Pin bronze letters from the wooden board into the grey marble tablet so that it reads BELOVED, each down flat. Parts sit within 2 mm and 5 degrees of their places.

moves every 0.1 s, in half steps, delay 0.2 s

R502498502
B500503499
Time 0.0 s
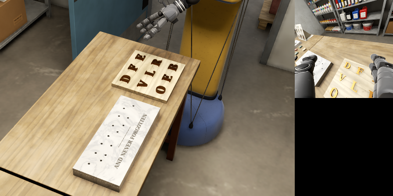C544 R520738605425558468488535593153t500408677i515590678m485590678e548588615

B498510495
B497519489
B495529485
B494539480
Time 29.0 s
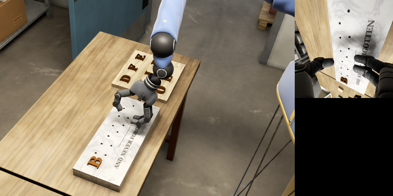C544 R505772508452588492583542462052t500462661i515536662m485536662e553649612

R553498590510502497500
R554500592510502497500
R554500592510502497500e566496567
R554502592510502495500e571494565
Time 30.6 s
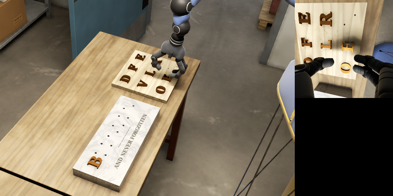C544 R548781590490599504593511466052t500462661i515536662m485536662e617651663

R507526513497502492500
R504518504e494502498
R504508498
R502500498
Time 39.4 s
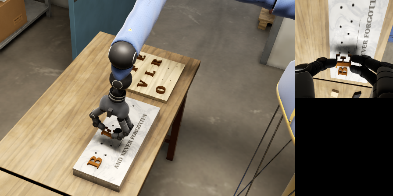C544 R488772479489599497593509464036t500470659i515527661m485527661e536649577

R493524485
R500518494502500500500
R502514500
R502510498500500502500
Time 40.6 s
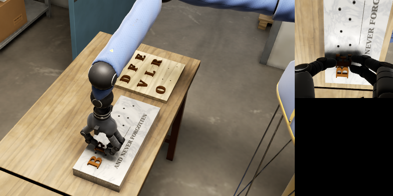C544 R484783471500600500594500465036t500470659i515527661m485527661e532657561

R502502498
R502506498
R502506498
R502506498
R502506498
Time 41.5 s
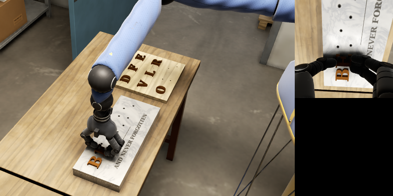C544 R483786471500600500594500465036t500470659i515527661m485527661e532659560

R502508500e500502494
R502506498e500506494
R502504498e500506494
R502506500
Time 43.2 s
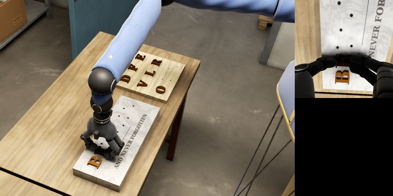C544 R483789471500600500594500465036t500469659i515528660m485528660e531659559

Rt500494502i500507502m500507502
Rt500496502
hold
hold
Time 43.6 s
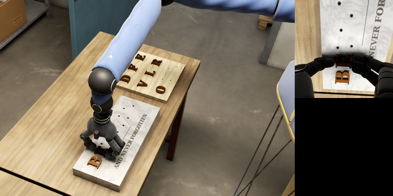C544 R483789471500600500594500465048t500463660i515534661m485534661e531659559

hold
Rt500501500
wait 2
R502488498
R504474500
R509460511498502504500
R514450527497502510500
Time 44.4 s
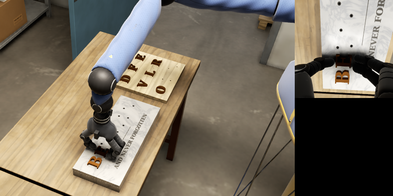C544 R483788471500600500594500465051t500463661i515536662m485536662e531659559

R525452556495500518500
R534462580494498525500
R540470593494500531500e551478634
R542478595495500533500
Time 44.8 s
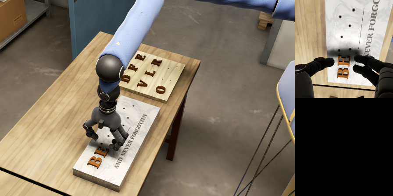C544 R486779478492600498593506464051t500463661i515536662m485536662e534653572

R544484595497500532500
R542486597499500532500
R542492597502500528500e569506609
R542492597504502524500e568504599
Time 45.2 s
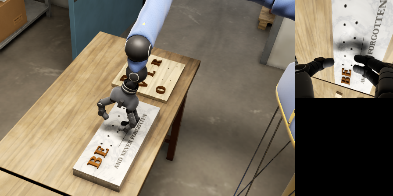C544 R493774498468595494589527464051t500463661i515536662m485536662e546650601

R540494597505502516500e567502591
R542500597507502507500e567504583
R538496597508502503500
R538496597510502499500
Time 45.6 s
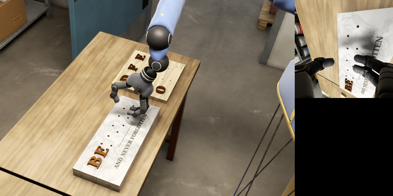C544 R501772520453588496583543464051t500463661i515536662m485536662e561650622

R538498597510502497500
R538500593510502497500e567498561
R536504595510502497500e571498559
R536504595510502497500e575502558
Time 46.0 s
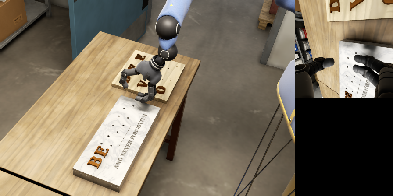C544 R509772542452588502582546465051t500463661i515536662m485536662e576650638

R538506595509502491500e574498550
R536506595507502483500e568494545
R534510598502502474500e565492541
R534512596499502468500
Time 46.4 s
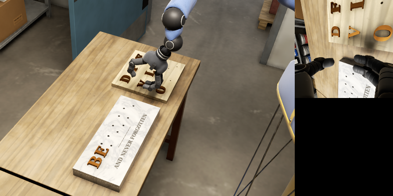C544 R516774564455589508583545468051t500463661i515536662m485536662e591649650

R532516596495502464500
R529522592493502464500
R527526582491500467500
R521528567489500469500
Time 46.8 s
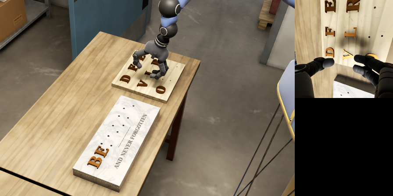C544 R524777585475597508591526467051t500463661i515536662m485536662e605648657

R516532549492500477500e494506496
R510532529495500486500
R507526511497500492500
R504518502
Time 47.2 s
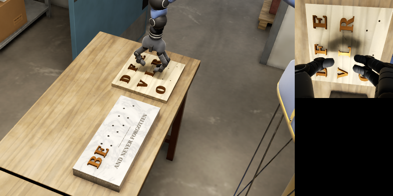C544 R528784601497600501594503466051t500463661i515536662m485536662e608649659

R502508498
hold
hold
R502498498
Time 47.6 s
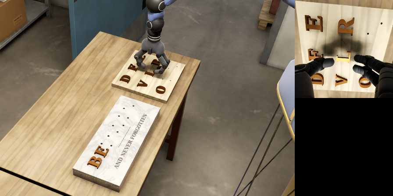C544 R529789603501600499594499466051t500463661i515536662m485536662e607651659

hold
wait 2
R500500498
R500506498502502500500
R500512498
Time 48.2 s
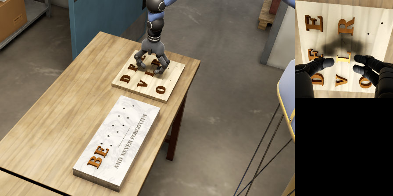C544 R529790603500600500594500466051t500463661i515536662m485536662e607651659

R500516498
R502516498
R504514498
R502506498
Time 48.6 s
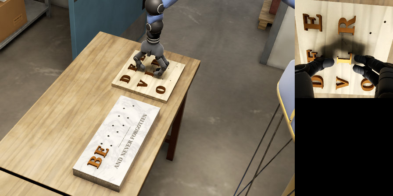C544 R528792603501600500594500465051t500463661i515536662m485536662e605652658

R502502498
hold
hold
Rt500504498i500496498m500496498
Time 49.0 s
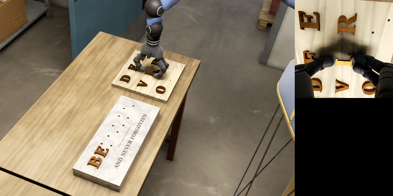C544 R529795603501600500594500465051t500463661i515536662m485536662e604653657

Rt500505498i500495498m500495498
Rt500504498
Rt500502499i500495499m500495499
Rt500502500i500495500m500495500
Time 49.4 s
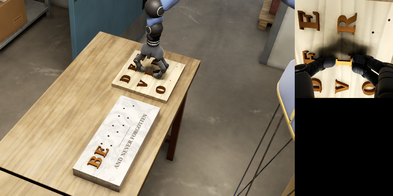C544 R529795603500600500594500465043t500467659i515532660m485532660e604653657

Rt500507500i500495500m500495500
Rt500505500i500495500m500495500
Rt500501499i500499499m500499499
Rt500502498i500497499m500497499
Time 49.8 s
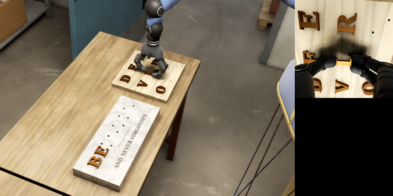C544 R529795603500600500594500465037t500469659i515528661m485528660e604653657

hold
Rt500504498
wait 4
R502496498
hold
hold
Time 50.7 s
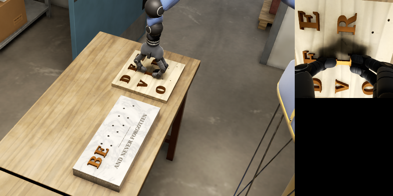C544 R529795603501600500594499465036t500469659i515527660m485527660e604653657

R502496498
Rt500505498i500496498m500496498
R502494498
R502492498t500506498i500495498m500495498
R502492498
R502490498
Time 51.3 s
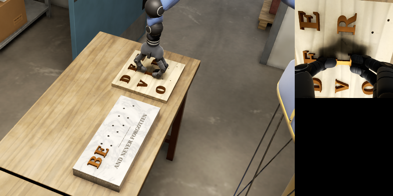C544 R529795603501600500594500465036t500469659i515528660m485527660e605653658

R502486498t500508497i500494498m500494498
R502480498
R502476498
R502476498
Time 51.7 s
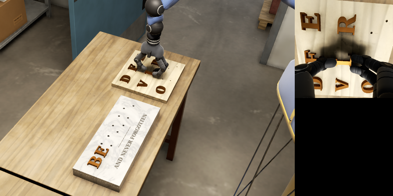C544 R529793603500600500594500465036t500470659i515527660m485527660e605653658

R502476498
R502480498
R500484498e502492502
Re498492500
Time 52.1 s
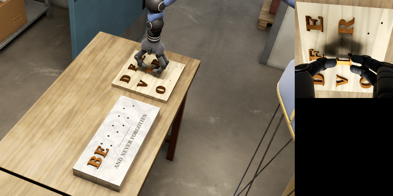C544 R529789603500600500594500465036t500470659i515528660m485528660e607651659

hold
R502496498500500500500
hold
R502496498
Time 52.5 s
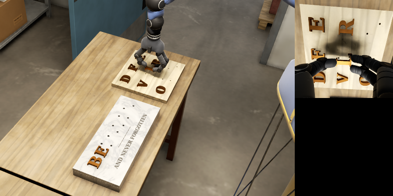C544 R529787603500600500594500465036t500470659i515528660m485528660e607650659

hold
R502490496
R502480496
R499468486500500504500
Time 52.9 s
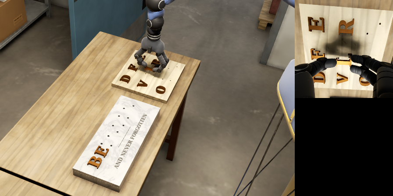C544 R529787603500600500594500465036t500470659i515528660m485528660e607650659

R494456472503500508500
R488450451507500513500
R480452429510500521500
R475456412510500529500e471488484
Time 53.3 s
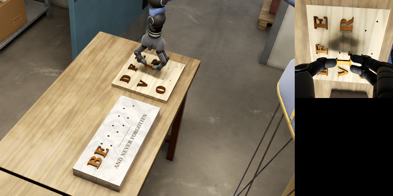C544 R527780599496600501594504465036t500470659i515528660m485528660e608648659

R474464406509500533500e464490481
R474470404507500536500e462500479
R472474400503500536500e456506475
R472480400501498532500e454510472
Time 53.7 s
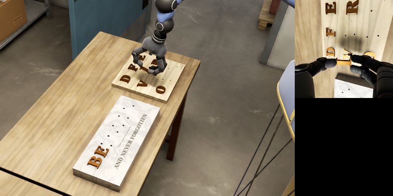C544 R521772580474596508590527466036t500470659i515528660m485528660e602645656

R470482400496498526500e445506466
R470488398493498517500
R468490400493498509500
R468490400490496505500e442504454
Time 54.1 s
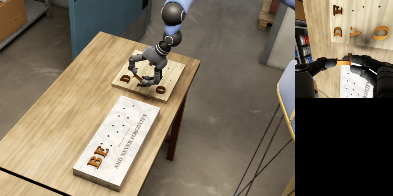C544 R514768559454589507582545466036t500470659i515528660m485528660e589646648

R468492400490496503500e442502450
R468494402492498501500e441506444
R468498398492498499500e439506439
R466498398491498493500e439504435
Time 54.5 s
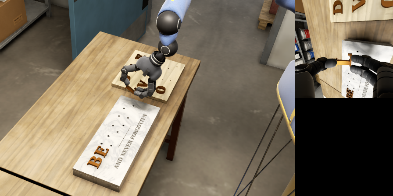C544 R507767537452588501582546465036t500470659i515528660m485528660e574646635

R464498401493498487500e440498429
R466504402494498478500e437504421
R464504401498498472500e432500405
R464506401499498468500e431500393
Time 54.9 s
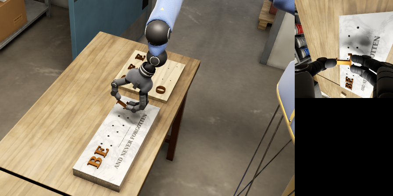C544 R499768515459591496585537463036t500470659i515528660m485528660e559646619

R464514403501500464500e432510381
R467518410503500466500e440514382
R470522420506500469500
R477524438506500475500
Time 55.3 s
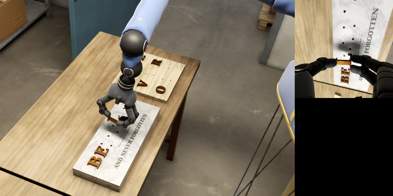C544 R492771494483598496592514464036t500470659i515528660m485528660e544646595

R487526459505500484500
R494528476503500492500
R499522490
R502516496
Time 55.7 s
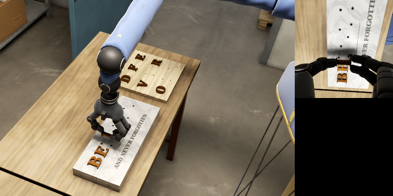C544 R488777483500600500593500464036t500470659i515528660m485528660e535650574

R502512500
R502510498
R502508498
R502506498
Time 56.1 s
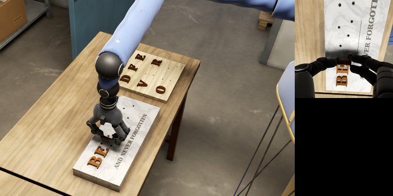C544 R488781482500600500593500464036t500470659i515528660m485528660e534653571

R502502500
R502500500
hold
hold
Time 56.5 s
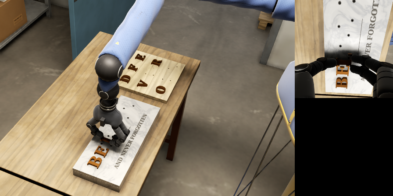C544 R487783482500600500593500464036t500470659i515528660m485528660e534654571

hold
R502500498
R502502496
R502506496
R500506496
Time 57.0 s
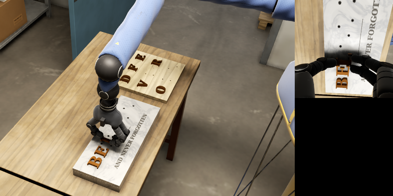C544 R487784482500600500593500464036t500470659i515528660m485528660e534654571

R500508498
R502508498
R504508498
R502508498
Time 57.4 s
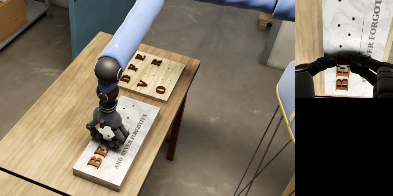C544 R487786482500600500593500464036t500470659i515528660m485528660e534656570

R502508498
R502508498
R502508498
R502506498
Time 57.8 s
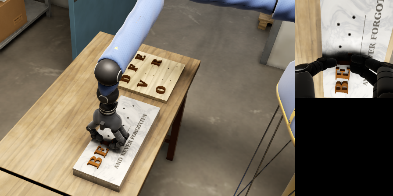C544 R487788481500600500593500464036t500470659i515528660m485528660e534657570

R502506500
R502508500500500500500
R502498498
hold
